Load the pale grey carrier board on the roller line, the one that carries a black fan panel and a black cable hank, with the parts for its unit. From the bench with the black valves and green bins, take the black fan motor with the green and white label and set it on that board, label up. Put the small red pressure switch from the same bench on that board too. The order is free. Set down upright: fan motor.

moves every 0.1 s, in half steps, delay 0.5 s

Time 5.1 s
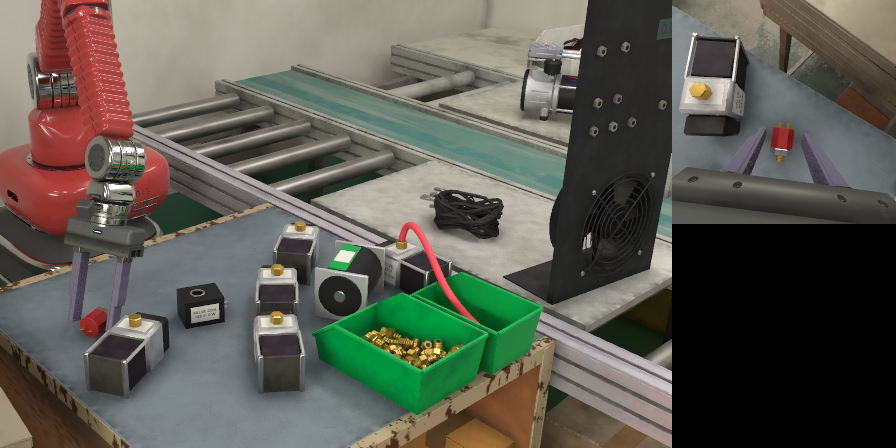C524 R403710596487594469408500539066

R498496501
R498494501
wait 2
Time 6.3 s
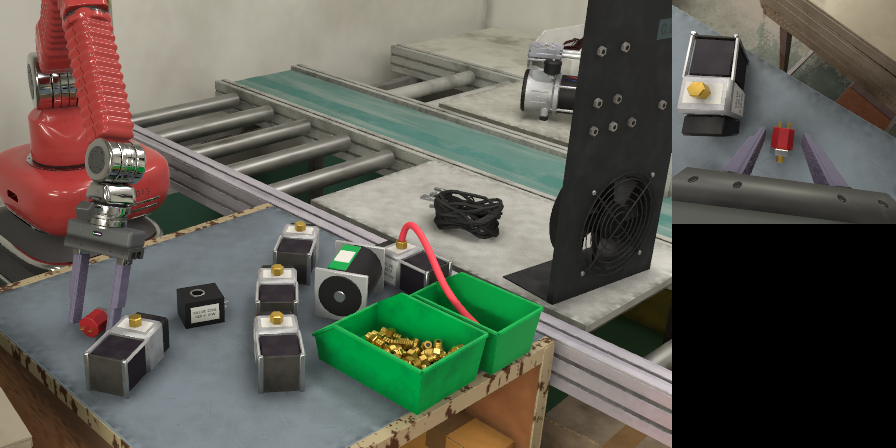C524 R403710596487594468408500539066

hold
R500484500
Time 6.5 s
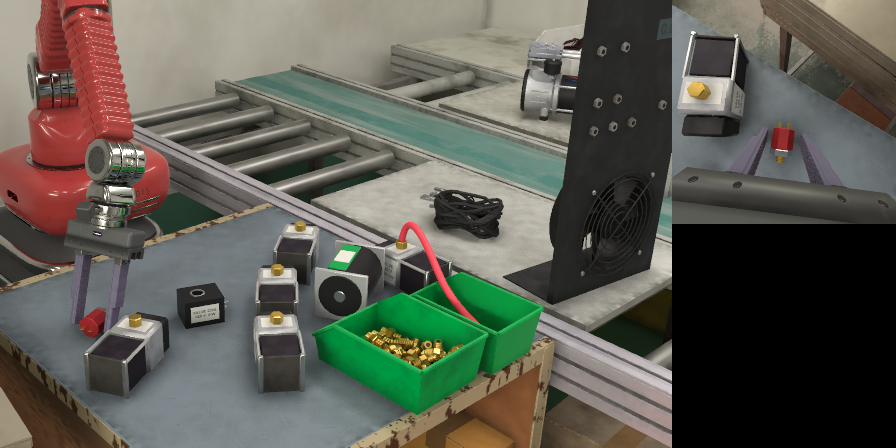C524 R403710596487594468408500539049

R500462500
R501434502
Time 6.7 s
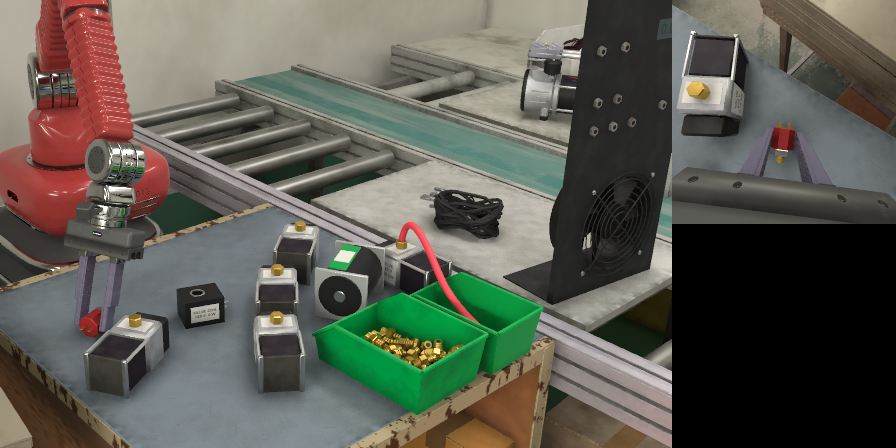C524 R403710596487594468408500539037

R503408505
R514396513500498500500
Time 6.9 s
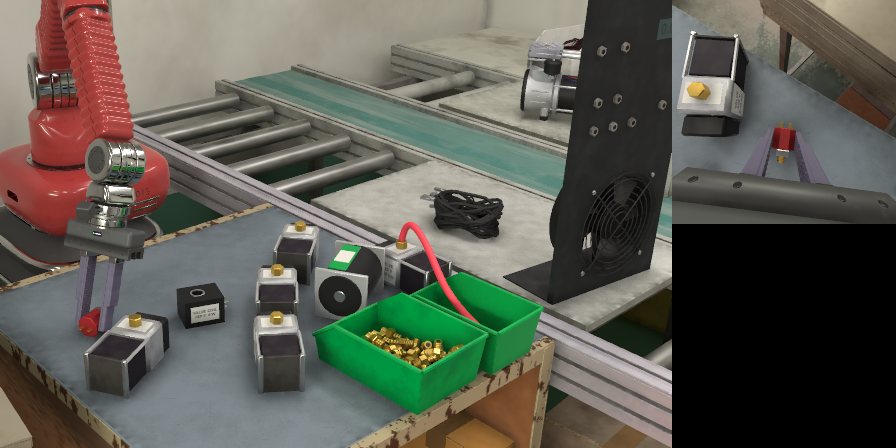C524 R403710596487594469408500539036

R527398526500496500500
R545418544500492500500
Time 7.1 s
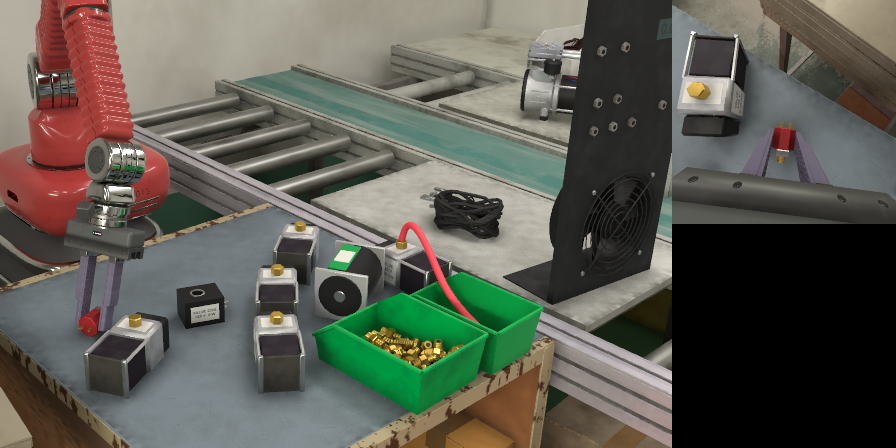C524 R403709596487594469408500539036

R562442563500488500500
R572466573500484500500
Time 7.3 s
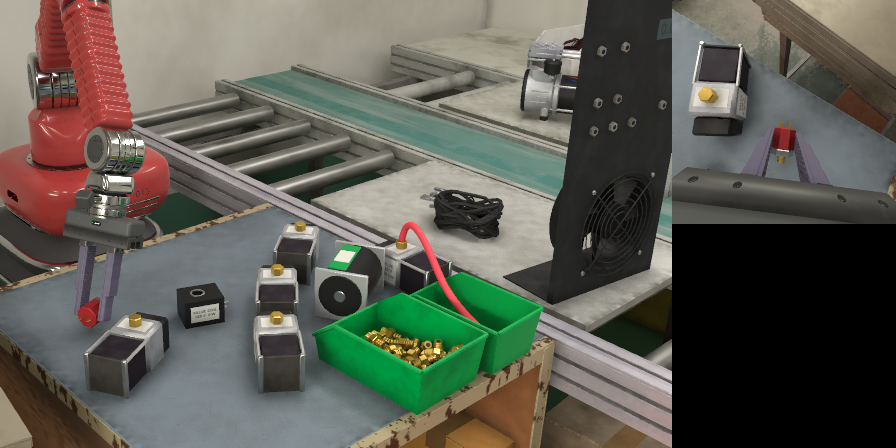C524 R403703596487594468408500539036

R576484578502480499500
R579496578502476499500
